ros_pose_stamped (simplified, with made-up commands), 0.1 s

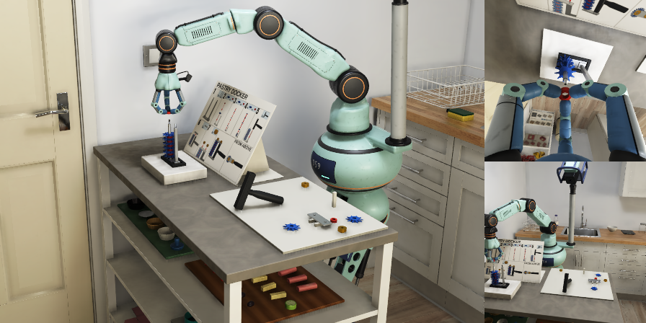R 596 -215 1068, 0 0 -100, 31 95 0, 15, tips 0 -16 131, 13 8 131, -13 8 130. Base. Camera 1498 1942 1717, -46 -82 -33, -88 48 1
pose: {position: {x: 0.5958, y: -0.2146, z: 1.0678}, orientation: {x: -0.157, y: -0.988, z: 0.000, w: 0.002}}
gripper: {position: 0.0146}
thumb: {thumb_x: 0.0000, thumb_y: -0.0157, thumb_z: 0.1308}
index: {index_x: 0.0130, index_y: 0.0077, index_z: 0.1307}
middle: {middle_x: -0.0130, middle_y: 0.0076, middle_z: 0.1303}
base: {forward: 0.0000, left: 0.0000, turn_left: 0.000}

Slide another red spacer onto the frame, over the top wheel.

pose: {position: {x: 0.5954, y: -0.2142, z: 1.0629}, orientation: {x: -0.157, y: -0.988, z: 0.000, w: 0.002}}
gripper: {position: 0.0000}
thumb: {thumb_x: 0.0000, thumb_y: -0.0116, thumb_z: 0.1284}
index: {index_x: 0.0071, index_y: 0.0037, index_z: 0.1267}
middle: {middle_x: -0.0080, middle_y: 0.0047, middle_z: 0.1270}
